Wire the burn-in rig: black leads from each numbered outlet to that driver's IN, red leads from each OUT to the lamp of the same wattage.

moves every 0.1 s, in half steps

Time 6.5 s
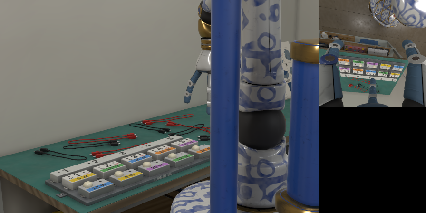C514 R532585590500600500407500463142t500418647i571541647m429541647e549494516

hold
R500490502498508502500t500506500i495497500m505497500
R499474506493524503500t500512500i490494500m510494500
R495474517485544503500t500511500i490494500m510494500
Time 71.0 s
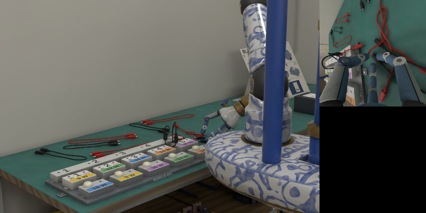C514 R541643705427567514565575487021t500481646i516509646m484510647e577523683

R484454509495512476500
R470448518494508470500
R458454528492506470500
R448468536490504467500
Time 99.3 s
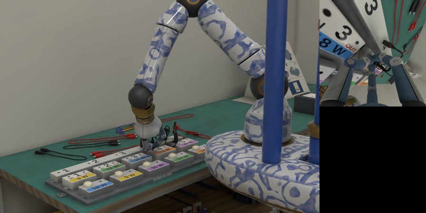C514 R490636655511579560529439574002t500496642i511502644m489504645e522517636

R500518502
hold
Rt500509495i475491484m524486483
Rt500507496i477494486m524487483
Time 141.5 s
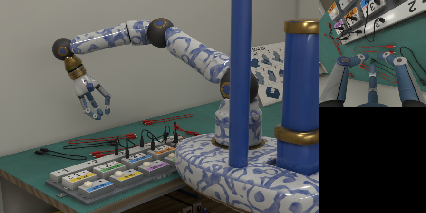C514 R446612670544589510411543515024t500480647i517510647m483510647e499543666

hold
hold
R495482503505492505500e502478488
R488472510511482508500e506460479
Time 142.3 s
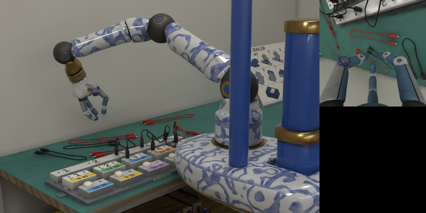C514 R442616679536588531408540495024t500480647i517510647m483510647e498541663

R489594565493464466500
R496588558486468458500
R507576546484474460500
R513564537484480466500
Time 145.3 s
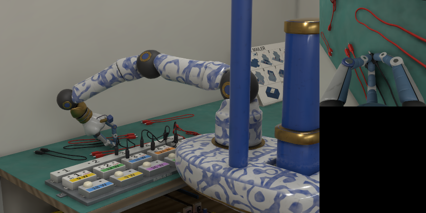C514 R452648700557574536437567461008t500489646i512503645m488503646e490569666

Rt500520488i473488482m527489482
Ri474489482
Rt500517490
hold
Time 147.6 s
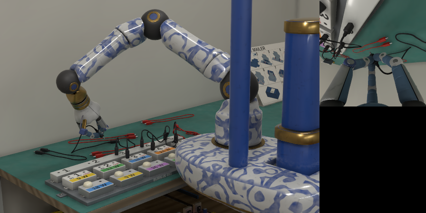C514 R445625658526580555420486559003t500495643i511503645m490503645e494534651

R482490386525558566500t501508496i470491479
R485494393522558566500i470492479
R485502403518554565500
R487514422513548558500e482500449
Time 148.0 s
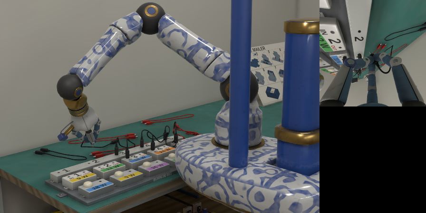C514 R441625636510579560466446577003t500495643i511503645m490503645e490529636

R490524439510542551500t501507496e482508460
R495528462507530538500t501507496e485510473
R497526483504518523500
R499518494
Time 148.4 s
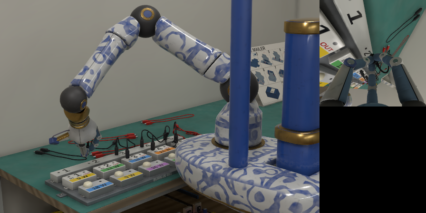C514 R440630627502578563501437578003t500495643i511503645m490503645e487531630

Rt501506497m529492480
R500502500
Rt501506497i469492478
Rt501506497
Rt501505497
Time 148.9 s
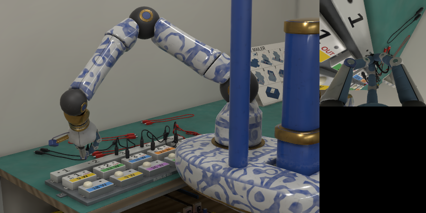C514 R440631626502578563502437578003t500495644i511503645m490503645e486532630

Rt501505497
Rt501505498
Rt501505498
Rt501504498i469493478m529493480
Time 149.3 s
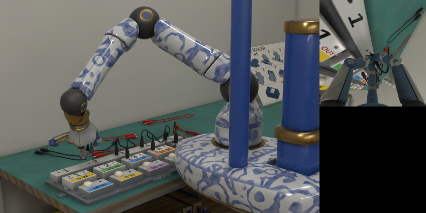C514 R440631626502578563502437578003t500495644i511503645m490503645e487532630

Rt501504498
R503502505498500487500t501504498
R505504507498500477500t501504498i468493477
R503512507497500483500t501504498
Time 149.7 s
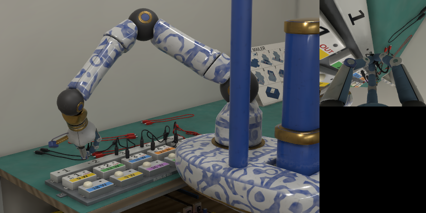C514 R440631627508578562497438578003t500495644i511504645m490503645e485534630

R500518502499500494500t501503498
R500516500t501503499
R500514500t501503499
R500512500t501503499
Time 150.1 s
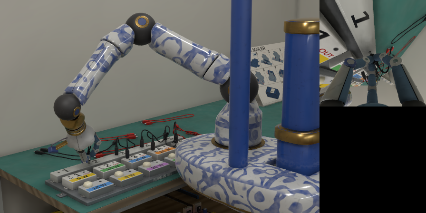C514 R440635628511578562495438578003t500494644i511504645m490503645e484537630

R500514500t501503498m529493479
R500516500t501503498
R500518502t501502499i468492476m530493479
Rt501502499
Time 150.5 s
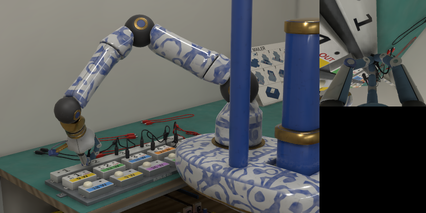C514 R440637627510577562495438578003t500495643i511505645m489504645e483538629

Rt501502500
Rt501502500
Rt501502499
Rt501502499
Rt501501499m530493479
Rt501501499
hold
Rt501501500i477490484m522491486
R500502500i491498495m509498496
R500498500t500499500i500501500m500501500
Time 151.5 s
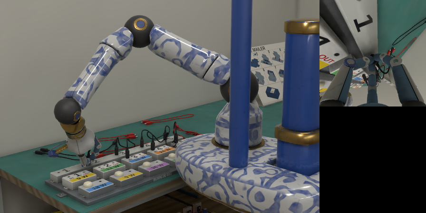C514 R440637627510577562495438578003t500495643i512504646m489504645e483538629

R499490496t500499500i500501500m499501500
R498480489t500498500i501501500m499501500
R497468483t500497500i501501499m499501499e507488497
R495458483t500492501i504504500m496504500e509486498
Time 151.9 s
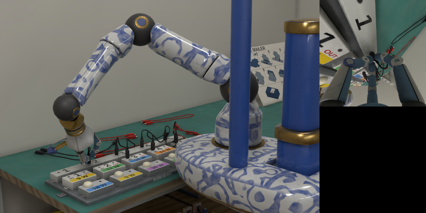C514 R440634625510578562495438578008t500493643i513506646m487505645e483536629

R486450497t500488502i506505501m494505501e512480500
R478448520501496496500t500489502i505504501e513482507
R471462555499472475500t500492502m497503501e507496524
R466480587495448452500i501501500e504510540
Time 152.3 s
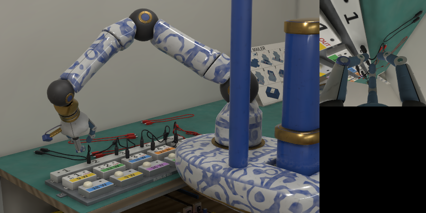C514 R435624629511577563484439578025t500480646i519510646m482510646e486533631

R472496600493434442500e503518546
R482504600495428436500i500501500e505520546
R493510596493426433500e505520544
R500514594493428433500e508516542
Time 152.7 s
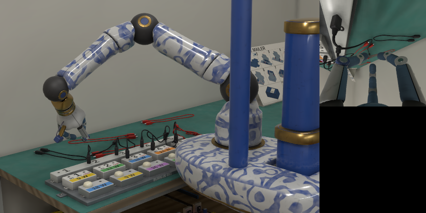C514 R431624650514575565426464557027t500479646i519511646m481511646e486538641

R508518591491428433500e510516543
R514518584491430431500e512514541
R521520580491432431500t500499500
R525522576489432431500
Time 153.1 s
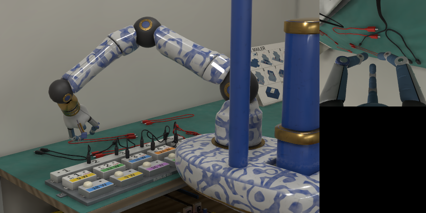C514 R433628669516571569401512511027t500479646i519511646m481511646e489541649

R532522574488432428500
R537522569488434428500
R542524564488434428500e522506535
R545524560487436430500e522506535
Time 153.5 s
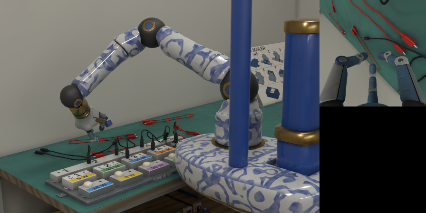C514 R441633684519567571428558464027t500478646i519511646m481511646e492542657

R546528554487440432500e518506530
R542530545488448438500e514508523
R532526533491464455500
R520520524495478475500
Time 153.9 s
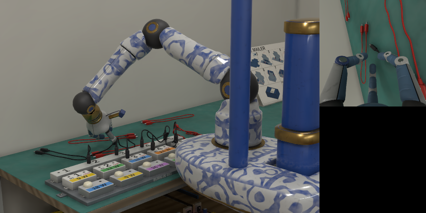C514 R449639694520565573476576440027t500478646i519511646m481511646e496544662

R509512514498490487500
hold
R500500500
R500500500
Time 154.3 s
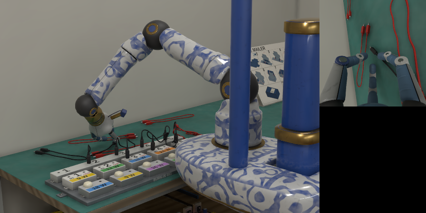C514 R450641696521564574483577438027t500478646i519511646m481511646e496544663

hold
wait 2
R511506525500498500500
R519514547500496500500
R518524544
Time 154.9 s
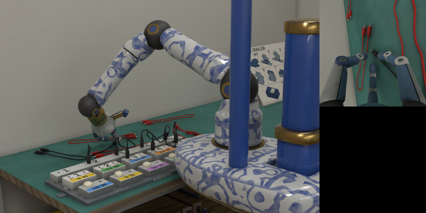C514 R452642701520564574484577438027t500478646i519511646m481511646e497545665

R507528524
R504526511
R501518504
R500508502
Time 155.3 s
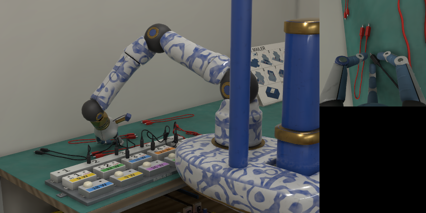C514 R453647705520564574484577438026t500478646i519509646m482509646e497548666

hold
Ri501504501m499503501
R502504502
Rt500502500i498503501m501502501
R502508502t500504500i497501501m503500501
R502510502i496501501
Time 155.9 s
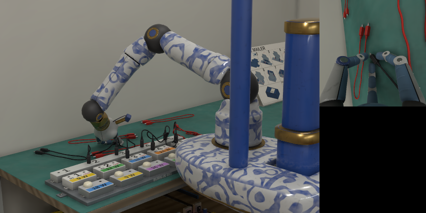C514 R453647705519564574484577438021t500480646i517506646m483507646e497548666

R502510502t500504500i496501501m504500501
Rt500504500i496502501m504501501e502510509
Rt500504500i496502501m504501501
Rt500504500i496502501m505501500
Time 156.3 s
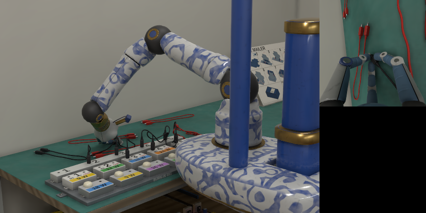C514 R453648705519564574484577438012t500485646i513503646m487504646e497549667

Rt500504500i498503501m505501500
Rt500504501i500504501m501504501
Rt500504500m500504500
Rt500505500
Rt500504498i494501498m506500498
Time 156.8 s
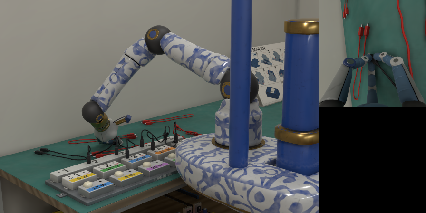C514 R453648705520564574484577438008t500490647i513503646m487504646e497549667

Rt500511494i485495493m517494492
R500506500t500517489i476490485m526489484
Rt500519487i474489482m527488481
Rt500518488
hold
R500502500t500517490
R500498500
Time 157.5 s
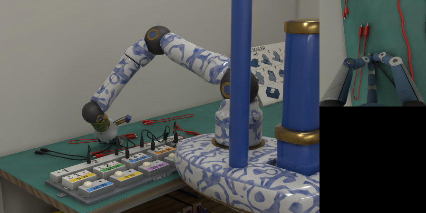C514 R453648705520564574484577438004t500493645i511502645m489502645e497549667

R500490498
R500480498
R500472498
R499462494t500514492i474490482m527489481
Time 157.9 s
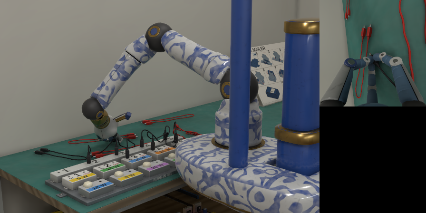C514 R453645705519564574484577438003t500495644i511502645m490503645e498546667

R499450485500500502500
R499438465500504510500
R500432441500512520500
R499432414500524543500e526436473
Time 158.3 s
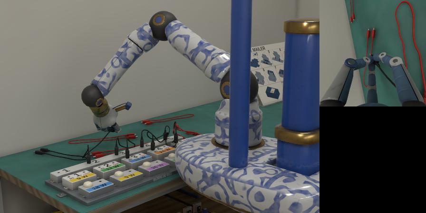C514 R453632697517566573476575438002t500495644i511503645m490503646e502535663

R498440396500536563500t500513491i473490481m528489480e531434469
R499448384495544575500e529438465
R498460377493548578500
R498468377489552577500
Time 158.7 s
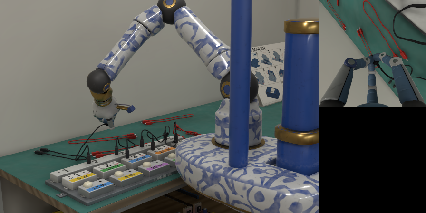C514 R453621674502573569427548451002t500495644i511503645m490503646e508522655

R498476377482556578500
R500484380476556577500t500512493
R499490382475556575500e511472464
R498496385471558572500i472491480e504480468
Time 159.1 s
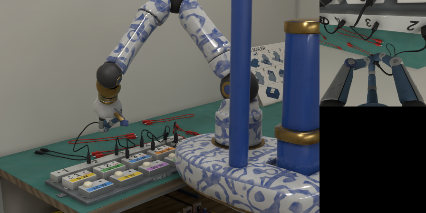C514 R453618648485579560401493484002t500495644i511503645m490503646e511514646

R497504391466558569500e500486467
R498516398462558566500e494492470
R498526406461558564500i472491481m529490479e484500476
R499536424460552555500e476510485
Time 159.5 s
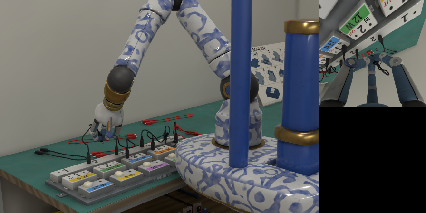C514 R452621626469581549420450533002t500495644i511503645m490503646e509512639

R500542447465544544500e471518494
R500540469476530530500e471522502
R501534484487516516500t500511494m529490480
R501520494493506507500
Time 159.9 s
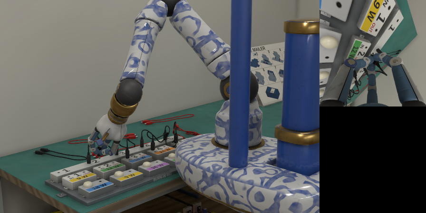C514 R452629618461582542443442559002t500495644i511503645m490503646e503517639

R500508500
Ri471491480m530490479
hold
R500500500
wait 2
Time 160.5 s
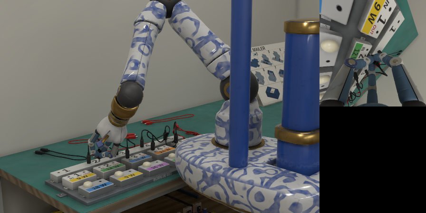C514 R452630618460582541444443560002t500495644i511503645m490503646e503517639

R500514502
R500528502498500498500t500510494i471492480m529491479
R500526502
R500518502
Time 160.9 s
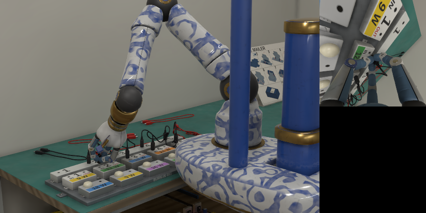C514 R452634618462583541443444560002t500495644i511504645m490504646e500520640

R500514500
R500514500t500508495m530491479
R500516500
R500518502t500507496
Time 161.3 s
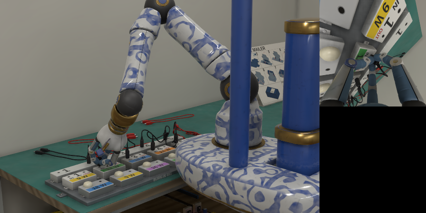C514 R452636618461582541443443560002t500496643i511504645m490505646e498522640

R500516502i471491479
Rt500506497m530490478
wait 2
Ri470491479
Rt500505497
hold
Rt500505498
Rt500504498i476493485m523490484
R500504500t500501499i491497496m509497496
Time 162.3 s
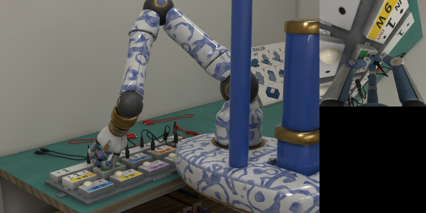C514 R452638618461582541443443560002t500496644i511505645m490505646e497523640

R500498500t500499500i501500500m500501500
R503490496t500499500i501501500m499501500
R507480493t500498500i501501500m499501500
R511466488t500497500i501501500m499501500
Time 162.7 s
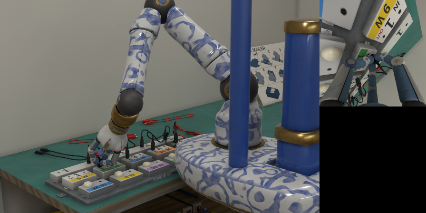C514 R453636617461583541443444560007t500495644i514506646m487506647e499521639

R513456488502496498500t500492501i504503500m496503500
R507444493510478490500t500490502i505504500m496503500
R497438504522456480500t500491502i503503501e552458494
R482444519532438472500t500494502i500502501e546468503
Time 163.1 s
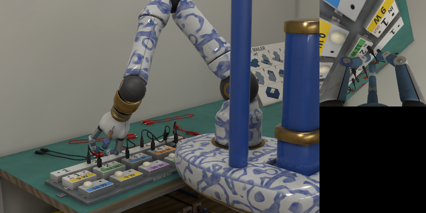C514 R454624616460582541431444545019t500485645i517509646m484509646e508513637

R467456534537428467500t500496501i499501501m499501500e537478509
R456470548540424465500e524490515
R450480555542422464500e510500520
R443490560542422464500e499510526
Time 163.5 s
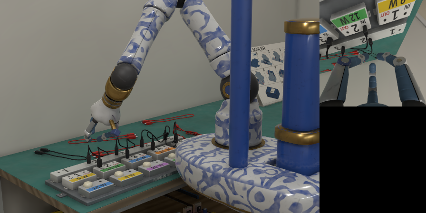C514 R445617625458581541409460485022t500481646i517510647m483509646e513510640

R440498564542424466500e493518527
R438506567544424466500e486524528
R437510569546424466500e480526527
R435516571546424464500e476532528
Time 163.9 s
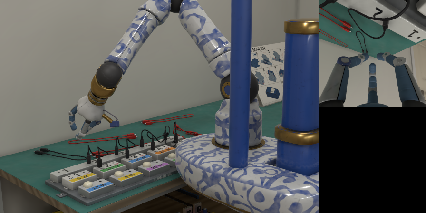C514 R431618639455579542428496430023t500481646i517510647m483509646e511515647

R435522571546426464500
R433526570546426464500
R433530570546426464500
R433534570546426464500
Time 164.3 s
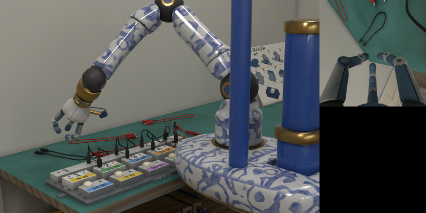C514 R417623654453577542478536409023t500481646i517510647m483509646e504523651

R435540569548426465500
R438544565547430467500e462554517
R443546558545434468500e462556515
R454546548538444471500e468552508
